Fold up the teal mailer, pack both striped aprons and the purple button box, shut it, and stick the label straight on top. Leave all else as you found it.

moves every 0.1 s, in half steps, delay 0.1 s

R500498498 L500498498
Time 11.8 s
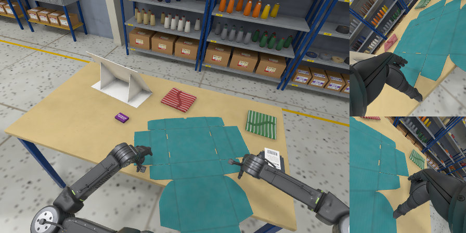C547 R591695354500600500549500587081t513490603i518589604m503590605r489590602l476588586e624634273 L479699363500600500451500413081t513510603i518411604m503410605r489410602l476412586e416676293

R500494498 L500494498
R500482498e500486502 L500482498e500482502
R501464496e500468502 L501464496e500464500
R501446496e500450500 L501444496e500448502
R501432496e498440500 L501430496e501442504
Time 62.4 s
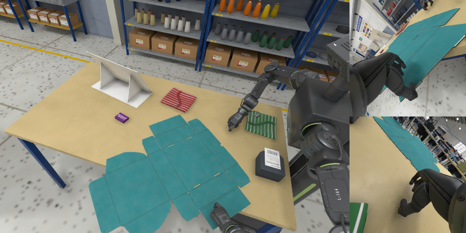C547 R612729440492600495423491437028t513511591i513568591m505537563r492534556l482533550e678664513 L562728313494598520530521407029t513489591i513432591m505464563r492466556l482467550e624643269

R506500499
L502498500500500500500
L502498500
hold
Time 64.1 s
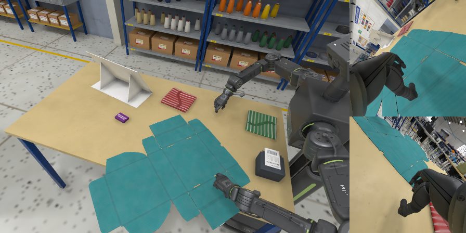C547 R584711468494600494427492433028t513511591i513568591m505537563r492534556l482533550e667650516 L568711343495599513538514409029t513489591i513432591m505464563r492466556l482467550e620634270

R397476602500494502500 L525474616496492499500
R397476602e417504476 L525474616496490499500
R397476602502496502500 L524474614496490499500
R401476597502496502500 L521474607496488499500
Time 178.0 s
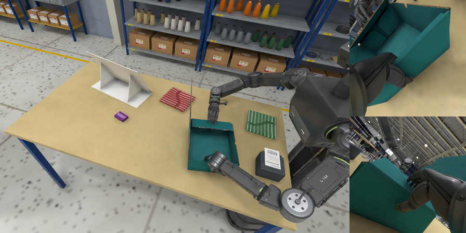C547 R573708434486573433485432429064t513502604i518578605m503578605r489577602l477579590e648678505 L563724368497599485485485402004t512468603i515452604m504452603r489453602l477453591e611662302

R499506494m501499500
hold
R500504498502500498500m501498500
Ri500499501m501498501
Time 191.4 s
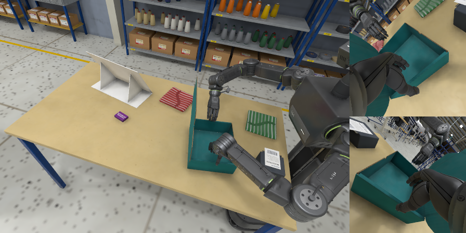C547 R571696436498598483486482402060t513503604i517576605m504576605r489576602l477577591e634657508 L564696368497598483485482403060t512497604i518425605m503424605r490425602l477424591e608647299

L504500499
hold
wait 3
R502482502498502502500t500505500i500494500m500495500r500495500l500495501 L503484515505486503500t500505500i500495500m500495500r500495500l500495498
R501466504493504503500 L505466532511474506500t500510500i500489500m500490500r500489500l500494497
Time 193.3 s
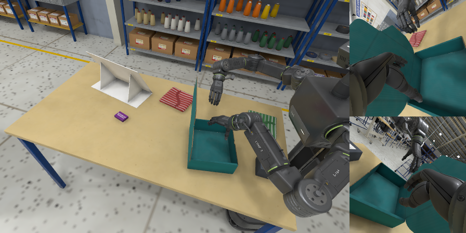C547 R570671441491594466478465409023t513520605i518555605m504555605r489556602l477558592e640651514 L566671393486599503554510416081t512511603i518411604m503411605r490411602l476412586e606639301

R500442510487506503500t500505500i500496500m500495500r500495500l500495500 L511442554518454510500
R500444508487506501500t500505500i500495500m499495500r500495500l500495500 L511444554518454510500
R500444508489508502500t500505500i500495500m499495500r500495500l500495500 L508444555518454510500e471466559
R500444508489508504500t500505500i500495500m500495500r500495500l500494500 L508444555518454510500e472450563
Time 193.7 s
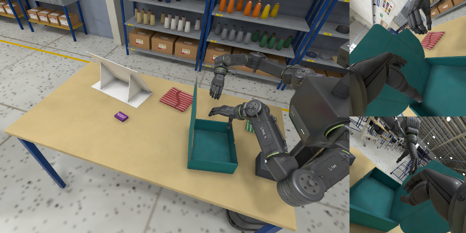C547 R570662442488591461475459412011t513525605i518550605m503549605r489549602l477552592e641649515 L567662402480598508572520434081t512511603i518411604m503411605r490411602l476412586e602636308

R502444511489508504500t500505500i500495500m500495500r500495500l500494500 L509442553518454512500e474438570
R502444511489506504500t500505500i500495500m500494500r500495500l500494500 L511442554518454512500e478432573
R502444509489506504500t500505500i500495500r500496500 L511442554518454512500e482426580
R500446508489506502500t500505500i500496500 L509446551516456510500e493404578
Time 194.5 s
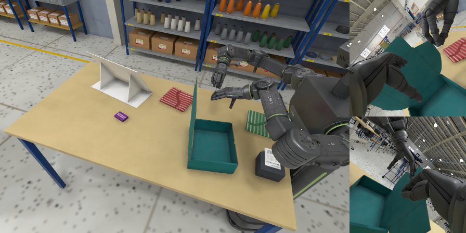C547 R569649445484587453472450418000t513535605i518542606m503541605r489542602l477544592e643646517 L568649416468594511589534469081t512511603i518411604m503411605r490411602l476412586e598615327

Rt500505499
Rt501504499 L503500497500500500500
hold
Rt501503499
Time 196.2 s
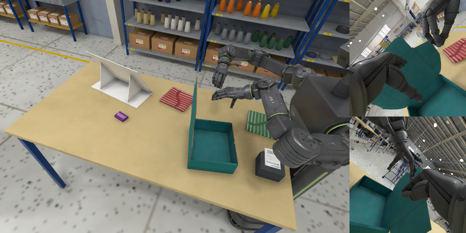C547 R573649446484587453471450418000t512535605i518543606m503541605r489542602l477544592e648646519 L571649417468594511589534469081t512511603i518411604m503411605r490411602l476412586e602615329

B464483497
B456479497
B450476496
B444474495
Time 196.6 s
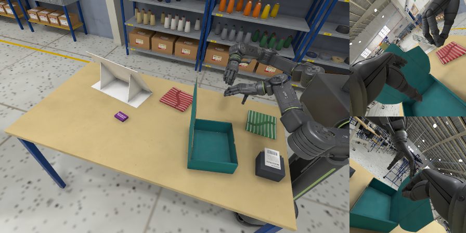C547 R592649455483587453471450419000t512535605i518543606m503541605r489542602l477544592e667646526 L590649426468594512588534468081t512511603i518411604m503411605r490411602l476412586e619615337

B440472495
B437470495
B435469494
B433469494
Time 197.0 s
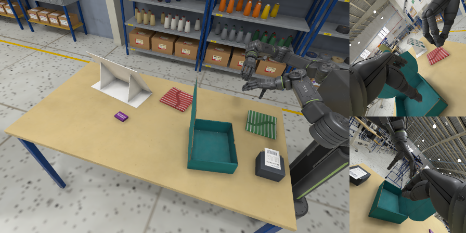C547 R620649467482587453469450419000t512535605i518543606m503541605r489542602l477544592e695646537 L617649438468594512588534467081t512511603i518411604m503411605r490411602l476412586e645615348

B433469494
B435469495
B438470495
B442472495
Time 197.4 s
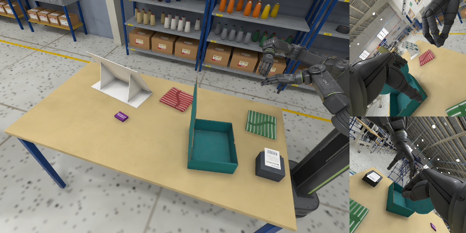C547 R649648479481587453468450420000t512535605i518543606m503541605r489542602l477544592e725646548 L646649450468594512587534465081t512511603i518411604m503411605r490411602l476412586e672615360

B446475495
B452477496
B459480497
B466484497
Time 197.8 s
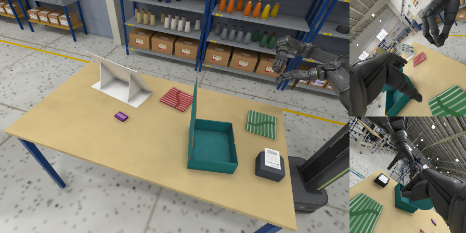C547 R671648488481587454467450420000t513535605i518543606m503541605r489542602l477544592e748646556 L667648459468594513587534464081t512511603i518411604m503411605r490411602l476412586e692615368

B474488498
B483492498
B492496499
Rt500504499
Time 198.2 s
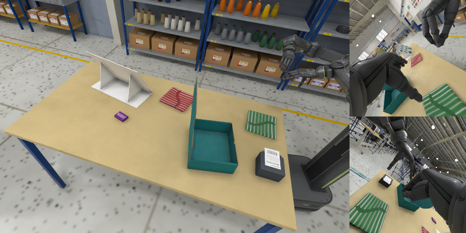C547 R679648491481587454467450420000t513535605i518543606m503541605r489542602l477544592e757646559 L676649462468594513587534464081t512511603i518411604m503411605r490411602l476412586e700615372

hold
hold
hold
Rt501503499
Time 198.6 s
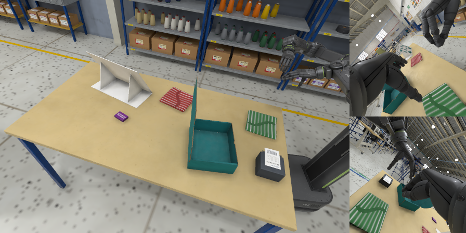C547 R678649491481587454467450420000t512535605i518543606m503541605r489542602l477544592e757646559 L675649462469594513587534464081t512511603i518411604m503411605r490411602l476412586e700615372

R505510497 L500510498500500498500e500500500
R501546496 L490550498497500493500e502492502
R499586496 L482590498495500487500e503486513
R501614496 L480620500492500482500e501488523
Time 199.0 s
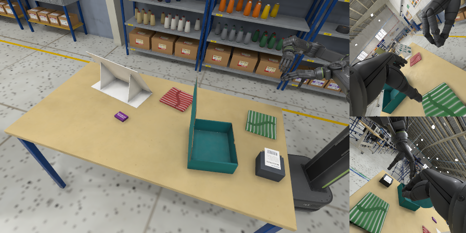C547 R679654491481587454467450420000t512535605i518543606m503541605r489542602l477544592e758647559 L674654462471595512588531463081t512511603i518411604m503411605r490411602l476412586e700614372

R503626497 L478632499490498479500e493512523
R505630497 L478636499491498477500e486538526
R503632495 L476638499491498477500e482560525
R503632495 L476638499491500477500e482574525
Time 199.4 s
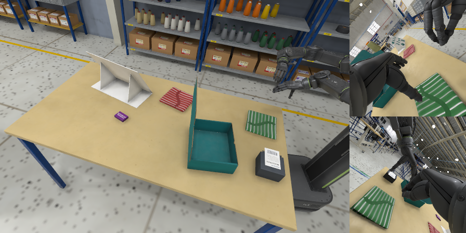C547 R679674491481586453467450420000t512535605i518543606m503541605r489542602l477544592e761654558 L671675463482598507591519463081t512511603i518411604m503411605r490411602l476412586e699617376

R503632495 L476638499492500480500e484586525
R503632497 L476638499492500480500
R503620497500498500500 L480626500492500482500
R503586497 L486590499
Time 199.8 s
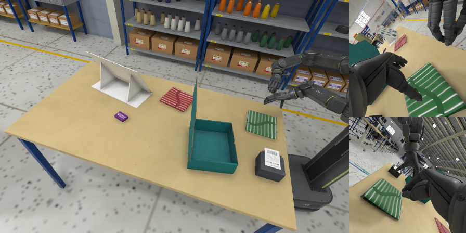C547 R679694490481586453467450420000t512535605i518543606m503541605r489542602l477544592e761662556 L667697463494600502592507462081t512511603i518411604m503411605r490411602l476412586e697630380

L494548499497500493500
hold
hold
hold
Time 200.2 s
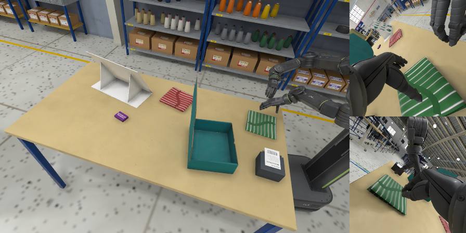C547 R679700490481586453467450420000t512535605i518543606m503541605r489542602l477544592e761665555 L666703463497600501592503462081t512511603i518411604m503411605r490411602l476412586e696634381

L500500498
hold
hold
hold
R500496498
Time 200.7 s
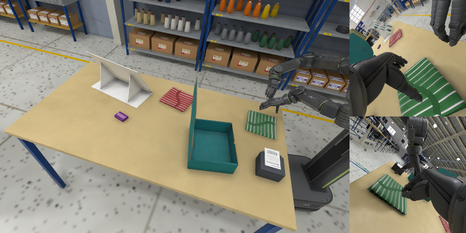C547 R679700490481586453467450420000t512535605i518543606m503541605r489542602l477544592e761665555 L666703463497600501592503462081t512511603i518411604m503411605r490411602l476412586e696634381

hold
R500498498
hold
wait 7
R495538478 L501530496
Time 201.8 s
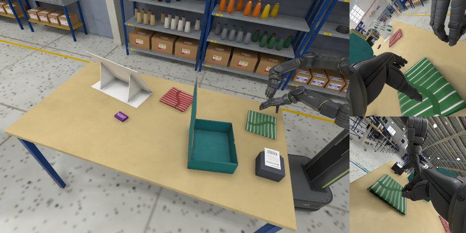C547 R679700490481586453467450420000t512535605i518543606m503541605r489542602l477544592e761665555 L666703463497600501592503462081t512511603i518411604m503411605r490411602l476412586e696634381

R488574462502502500500 L501560496
R485598456e474552461 L501578496e501548513
R486596460e476550462 L501576496e503546515
R492584470e481542465 L502566498e503538513
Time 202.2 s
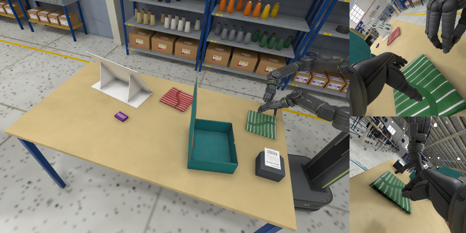C547 R676712485481587454467450420000t512535605i518543606m503541605r489542602l477544592e758671550 L666713462497600501592503462081t512511603i518411604m503411605r490411602l476412586e696640383

R495574476e485538468 L504556499
R498568481e487536468 L502550498
R496562483e488534471 L503546497
R497546487e491526477 L500532498
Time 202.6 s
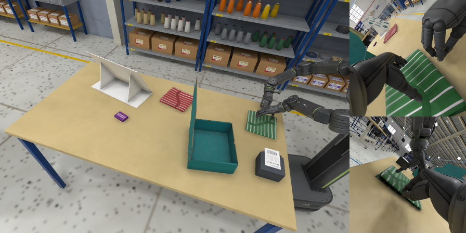C547 R675723482481587454467450420000t512535605i518543606m503541605r489542602l477544592e756677546 L666721463497600501592503462081t512511603i518411604m503411605r490411602l476412586e697645385

Re495516487
L502508498500502500500
Lt501499500
R500500498
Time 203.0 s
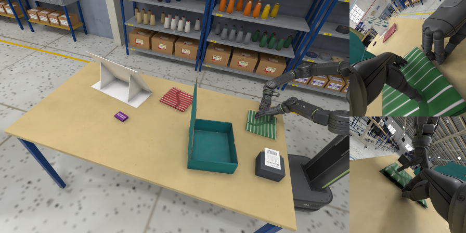C547 R675727481481587454467450420000t512535605i518543606m503541605r489542602l477544592e755679544 L666723463496600501592504462081t512511603i518411604m503410605r490411602l476412586e697647385

hold
hold
R496500489 L500504498t501498501m501500501
R492502480 L500502498
R490502471
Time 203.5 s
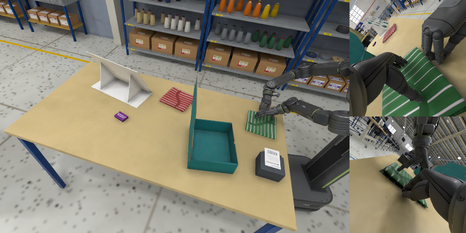C547 R675727480481587454467450420000t512535605i518543606m503541605r489542602l477544592e755679543 L666723462496600501592504462081t512511603i518411604m503411605r490411602l476412586e697647385

R488500471t501505498i499496498
R488500469t501509496i499495498m501499500
R487500466t501508497i500497499 Lt503498500m501501500
R490492469t501504498i501500500m500501501 Lt504498501
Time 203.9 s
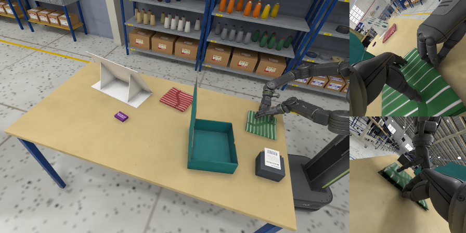C547 R673727478481587454467450420000t512534604i517540604m504539604r489542602l477544592e753680542 L666723463497600501592503461081t510511603i518411604m503409605r490411602l476412586e697647385

R493484476 Lt505498501
R496476481 Lt504499501
R496472483i500502501 Lt503495502i500503501m500503501
R496472483 L504500499t503490503i500506502m500505501
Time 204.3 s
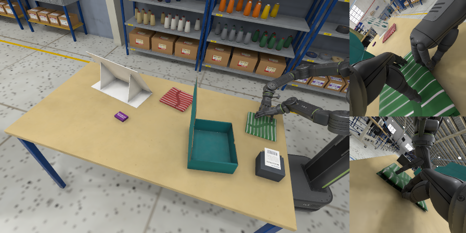C547 R672724474481587454467450420000t512532604i518539604m504538603r490542602l477544592e751679542 L666723462497600501592503461081t510511603i518411604m504409605r490411602l476412586e697646385

R495472485e489486502 Lt503491503i500505502m500504501
R497480487t501505498e491488502 Lt503494502i500501500
Ri501503501 Lt503497501m500501500
Li500499500m500503500r500508500l500506503
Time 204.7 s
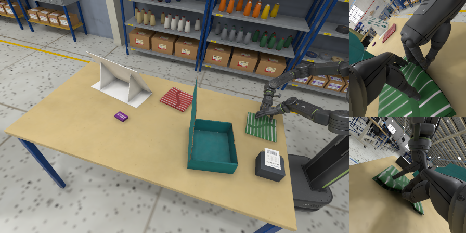C547 R671721473481587454467450420000t512532604i518538604m504539604r489542602l477544592e750677542 L666723462497600501592503461081t509507604i517416606m503412605r490411602l476412586e697646385

Rt500505499 Lt503498501
Lm500503500r499507500l500506503
R501498494 Lt504500500i500496499m500499500r499493500l500495498
Rt500504498i501503501 Lt504496501i500501500m500503500r500501500l500501501
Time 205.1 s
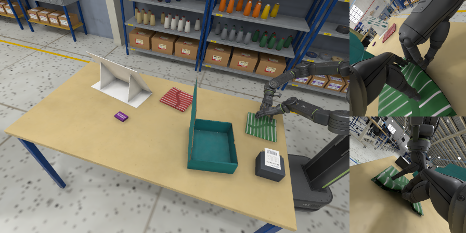C547 R671720473481587454467450420000t511532604i518539604m504539604r489542602l477544592e750677542 L666723462497600501592503461081t509508604i517415606m503413605r489418602l476418589e697646385

Lt503485504i500508502m500506501
Lt504471503i500515502m500511500r500506499l501505502
Lt504463502i500518502m500512501
Lt504466500m500508500
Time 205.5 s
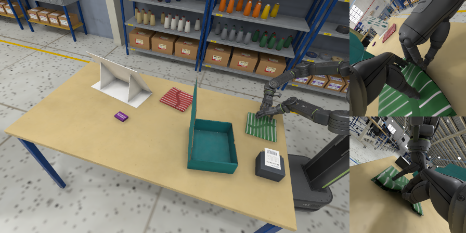C547 R672720473481587454467450420000t511532604i518539604m504539604r489542602l477544592e750677542 L666722463497600501592503461067t510499606i517419607m503420605r490420602l477420590e697646385

Lt503471498i500516500m500506500r500502500l499500500
hold
hold
Lt503472497i500516500m500508500r500502500
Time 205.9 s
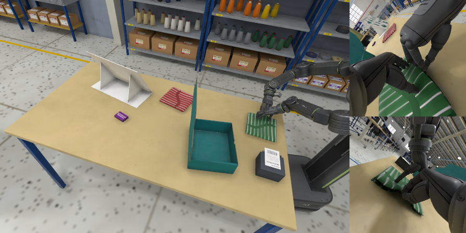C547 R672720473481587454467450420000t511533604i518539604m504539604r489542602l477544592e750677542 L666722462498600500592502462061t510495606i517422606m503421605r489422602l477424591e697646385

hold
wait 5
R502496500 L502504498
R506490510 L502498498
R511480523i500503501 L502490498
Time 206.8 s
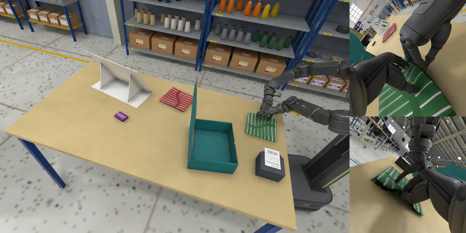C547 R672720473481587454467450420000t512533603i519541605m503540604r489542602l477544592e751677543 L666722462498600500592502462060t511494606i517422606m503421605r489423602l477423591e697646385

R517470534 L502480498
R521464544 L504470499
R524458548i500499499 L504458499i500518500m500509500l500499500
R527440555 L502436498
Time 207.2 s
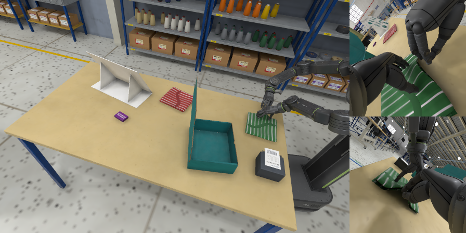C547 R674715479481587454467450420000t512534603i519542605m503540605r489542602l477544592e754674547 L666719462497600501592503461060t511493606i518421606m504421605r489423602l477423591e697644384

R529420564t500503500 L500410498e496440491
R532402570 L500386498
R533396571e543436546 L502376498
R528420551t499503499i499498500e531450534 L504404499
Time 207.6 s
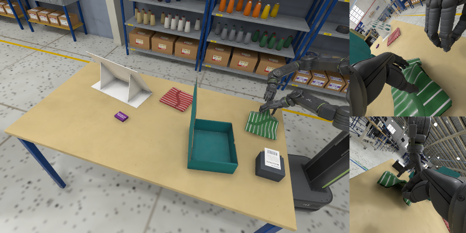C547 R678702490480587454467450420000t512535604i519543605m503541605r489542602l477544592e761666555 L666704463497600501592503462060t511494606i518421606m504421606r489423602l477422591e696634381

L505442497
R508480510
hold
L500496498
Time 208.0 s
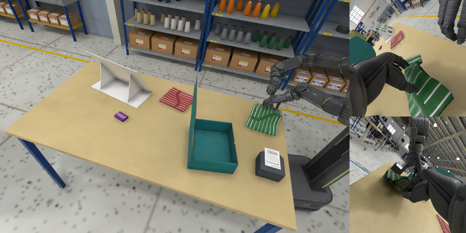C547 R680696494481587454467450420000t511535604i518542605m503541605r489542602l477544592e763662557 L666697462497600501592503461060t511494606i518421606m504421606r489423602l477422591e697630380

Ri500498499
Rt499503499
hold
Ri499498499 Lt501474496m500509499
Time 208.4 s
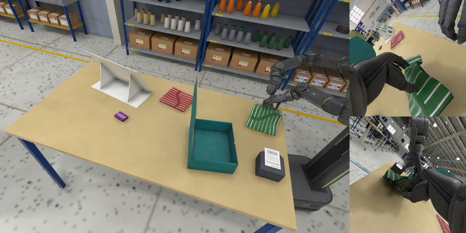C547 R680696494481587454467450420000t511535604i518542605m503541605r489542602l477544592e764662557 L666697463497600501592503461060t511494606i518421606m504421606r489423602l477422591e697630380

L501498496
hold
Ri500497499 L503496497
hold
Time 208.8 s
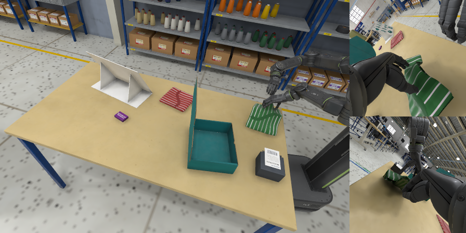C547 R680696494481587454467450420000t511535604i518542605m503541605r489542602l477544592e764662557 L666697462497600501592503461060t511494606i518422606m504421605r489423602l477422591e697630380

hold
hold
L502454498t502472496i499519499m500510499r500502500l500502501
L502412498
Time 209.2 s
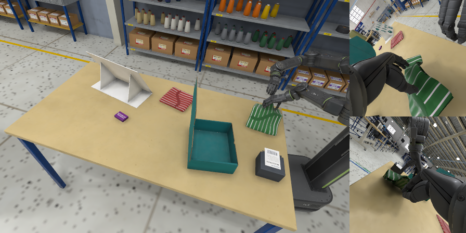C547 R680696494481587454467450420000t511534604i518541605m503541605r489542602l477544592e763662557 L666696462497600501592503461060t511494606i518422606m504422605r489424602l477422591e697630380

L501374496e510428490
R502496500500502500500 L501362494
R505494505500506500500 L497368485500498500500
R507490514500512498500 L490384473500496500500
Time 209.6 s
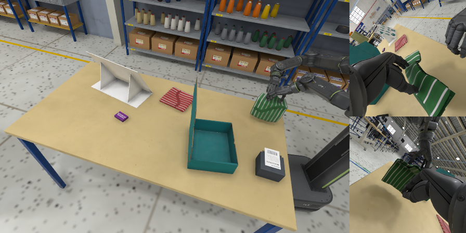C547 R680696494480587454466450420000t511534604i518541605m503541605r489542602l477544592e764661557 L666677462497600501592503462060t511494606i518422606m504422605r489425602l477424591e698619378

R511484525503522497500 L479412454500494500500
R515478536505532495500 L467436435500492500500
R519474543506540493500 L460460420500490500500e513486441
R522470550508544492500 L454472410500488500500e514494438
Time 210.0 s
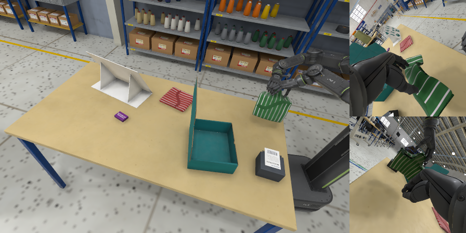C547 R682694499476588459454453425000t511534604i518541605m503541605r489542602l477544592e770656561 L661665454497600501594503465060t511494606i518422606m504422605r489425602l477424591e701614370

R523468554508546492500 L452482403500486500500e516496436
R524468557508548492500 L450484403500486500500
R524468557506548493500 L448486400500486502500
R524468557506548493500 L448486400500486502500
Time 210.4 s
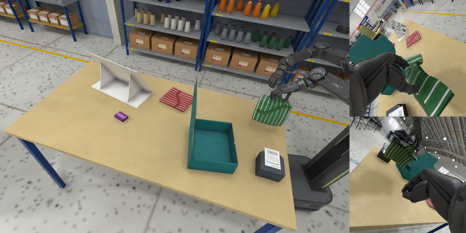C547 R685689508472591470434458437000t511534604i518541605m503541605r489542602l477544592e779646564 L654663439497600501596503472060t511494606i518422606m504422605r489425602l477424591e703614360

R522468556506548493500 L448486400498486502500
R522466556506548491500 L448486400498486500500
R522466556506550491500 L448486400498486500500e518506457
R522466556506550491500 L450488401500486500500e520504457
